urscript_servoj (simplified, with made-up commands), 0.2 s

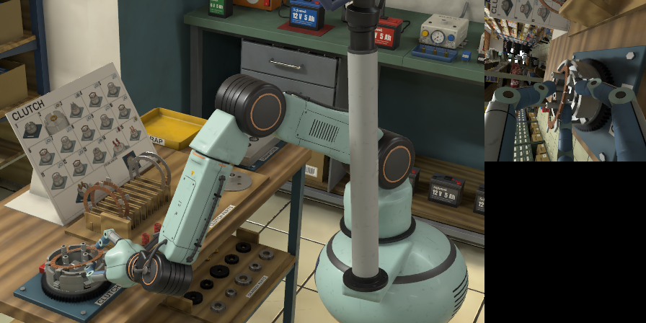R joints -64 52 96 -87 76 -21, 425 390 96, 87 -35 -34, -25 28 -93, 30, tips 0 -22 146, 19 11 145, -21 13 146. Torso joints 293. Base. Camera -476 1502 1049, 41 -79 -46, -88 -47 3
servoj([-1.1127, 0.9043, 1.6808, -1.5164, 1.3190, -0.3624])
rq_move(202)
set_thumb([0.000, -0.022, 0.146])
set_index([0.019, 0.011, 0.145])
set_middle([-0.021, 0.013, 0.146])
set_torso([0.293])
set_base([0.000, 0.000, 0.0000])

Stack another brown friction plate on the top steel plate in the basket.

servoj([-1.1213, 0.9212, 1.6937, -1.5897, 1.3383, -0.3714])
rq_move(214)
set_thumb([0.000, -0.019, 0.147])
set_index([0.017, 0.009, 0.147])
set_middle([-0.017, 0.010, 0.147])
